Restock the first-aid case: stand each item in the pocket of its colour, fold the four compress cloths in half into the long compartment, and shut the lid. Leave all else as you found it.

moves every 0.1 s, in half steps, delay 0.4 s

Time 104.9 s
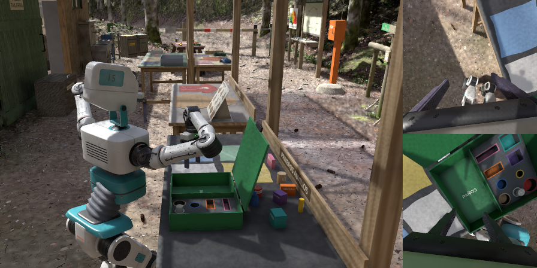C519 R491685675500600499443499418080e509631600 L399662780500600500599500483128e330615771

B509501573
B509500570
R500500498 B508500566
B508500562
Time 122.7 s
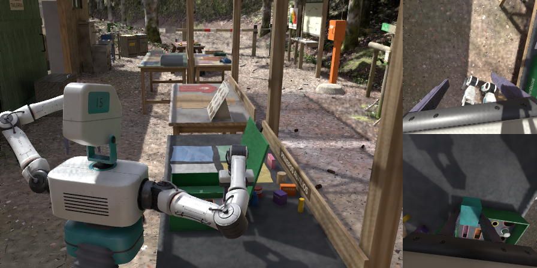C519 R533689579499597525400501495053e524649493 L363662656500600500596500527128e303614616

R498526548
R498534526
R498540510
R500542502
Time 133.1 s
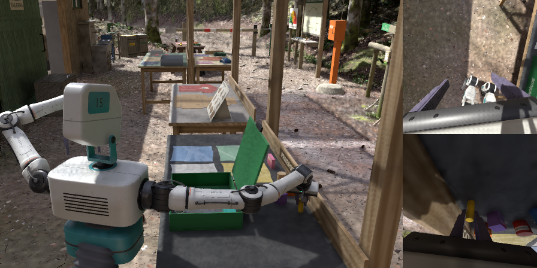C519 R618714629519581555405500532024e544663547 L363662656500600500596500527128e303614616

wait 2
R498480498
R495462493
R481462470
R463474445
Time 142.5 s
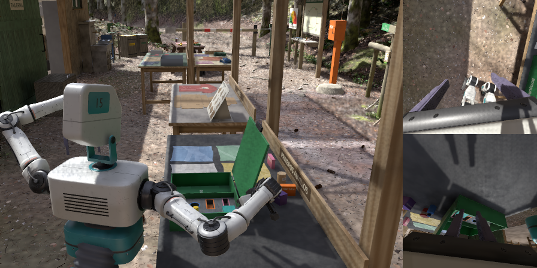C519 R541695574469573560411500455036e509657479 L363662656500600500596500527128e303614616

R590512520508506503500
R582510532508506503508
R559508559508504501500
R535508581506502501514
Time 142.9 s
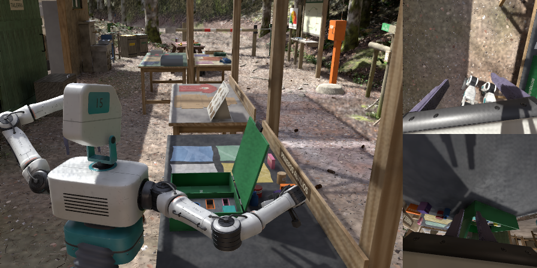C519 R561698575469568567409500458036e519658487 L363662656500600500596500527128e303614616

R518508594
R512508595502502500520
R508506593504502501500
R503506590504500501500
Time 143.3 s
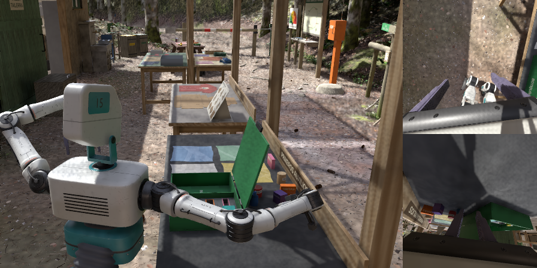C519 R577700584469563571408499461036e530660499 L363662656500600500596500527128e303614616

R494506580
R486506571
R479504561
R473506560
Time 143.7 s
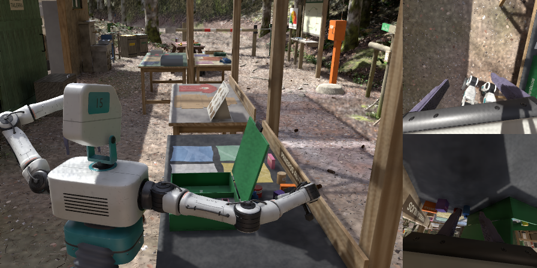C519 R579701605468561573408499461056e537659512 L363662656500600500596500527128e303614616

R471506560
R471506560
R473506560
R476506557
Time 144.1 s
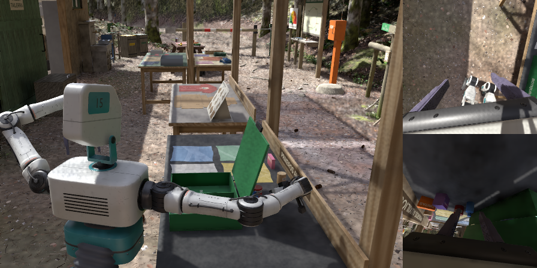C519 R576702620468560573408500461056e541659521 L363662656500600500596500527128e303614616

R484504534
hold
hold
hold
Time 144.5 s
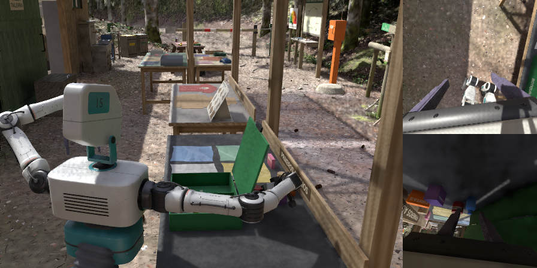C519 R570704634468560573408500461056e542660526 L363662656500600500596500527128e303614616

R496508510
R491518519
R488522522
R490522521
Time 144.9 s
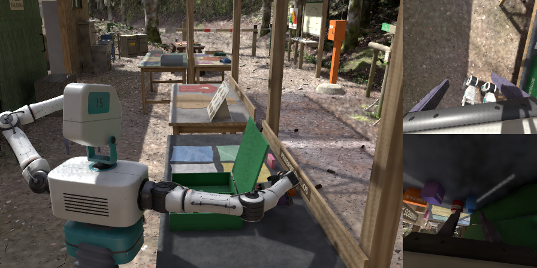C519 R568704636469560573408500461056e543660528 L363662656500600500596500527128e303614616

R490522521502502500500
R490522521
R490520521
R491518519
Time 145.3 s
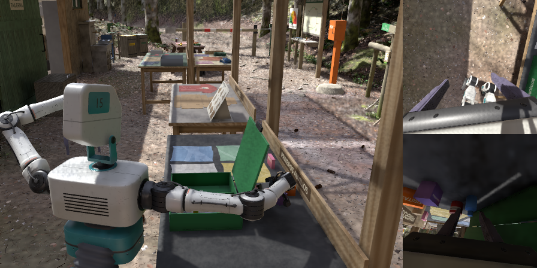C519 R567708640468560573408500461056e543660530 L363662656500600500596500527128e303614616

R494512511
hold
R500500500
hold
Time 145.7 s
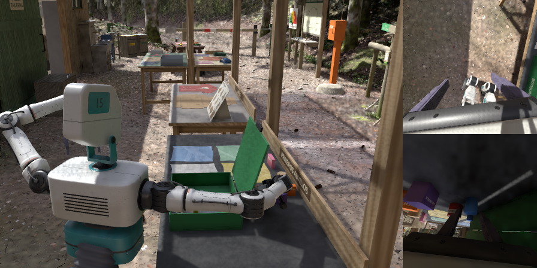C519 R564712645469560574408500461056e544661533 L363662656500600500596500527128e303614616

R500500500500500500497
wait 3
R500500500500500500497
hold
R500500500500500500497
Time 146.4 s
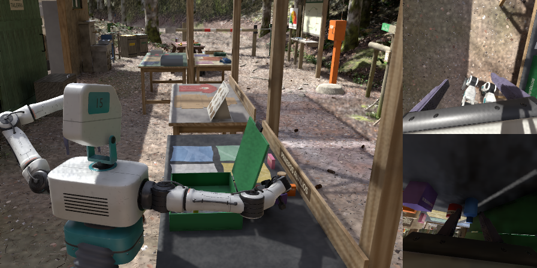C519 R564714646469560574408500461056e544661534 L363662656500600500596500527128e303614616

hold
R500500500500500500497
hold
R500500500500500500497
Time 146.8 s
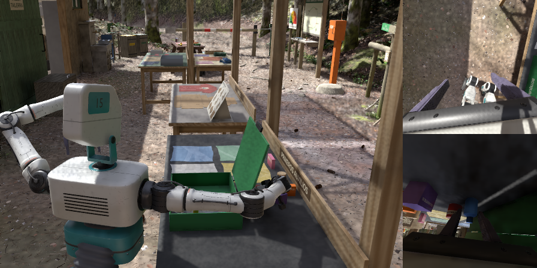C519 R564714646469560574408500461050e544661534 L363662656500600500596500527128e303614616

hold
R500500500500500500497
hold
R502500500500500500497
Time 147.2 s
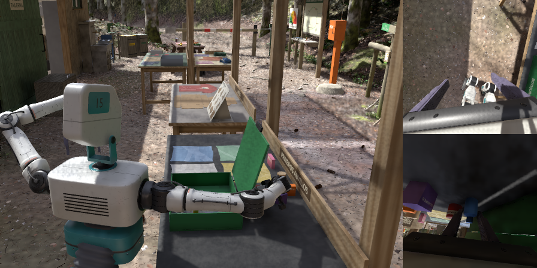C519 R564714646469560574408500461044e544661534 L363662656500600500596500527128e303614616

hold
R500500500500500500497
hold
R500500500500500500497
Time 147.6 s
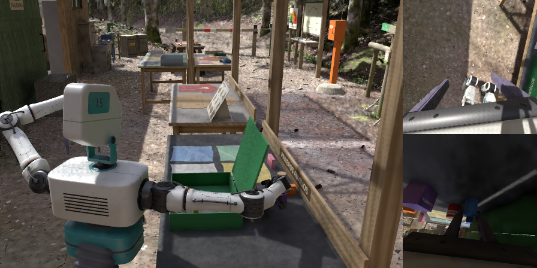C519 R564714646469560574408500461039e544661534 L363662656500600500596500527128e303614616

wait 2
R503482494
R509466483
R522470455
R535486429
R541494416
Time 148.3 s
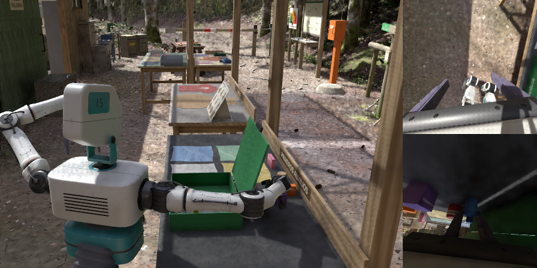C519 R564714646469560574408500461037e544661534 L363662656500600500596500527128e303614616

R541496416
R537496415e490504462 Le498500500
R535494413e488508463
R525492411
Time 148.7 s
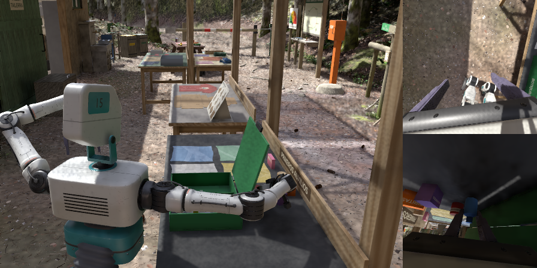C519 R569708636469560574408500461037e543660528 L363662656500600500596500527128e303614616

R514494409
R504492407
R500490407
R498490408
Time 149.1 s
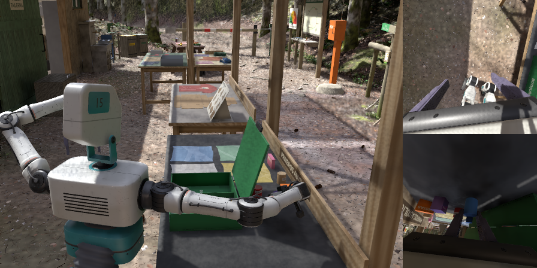C519 R577707617469559574408500462037e540660519 L363662656500600500596500527128e302614616

R493488412500498500500
R471484424500494500500e464502449
R445478442500490500500e461504447
R423474466500488500500
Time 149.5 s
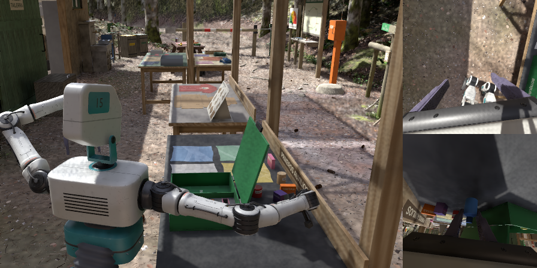C519 R578705597469560574408500462037e535660508 L363662656500600500596500527128e303614616

R411474485500486502500
R408472492500486502500
R408472494500486502500
R406472494500486500500
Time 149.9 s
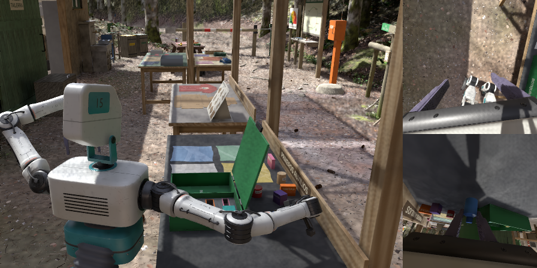C519 R572702580467560573409501458037e528660496 L363662656500600500596500527128e303614616

R408472494500486500500
R408474494500484502500e470502476
R409476500500484502500
R419480521502488502500
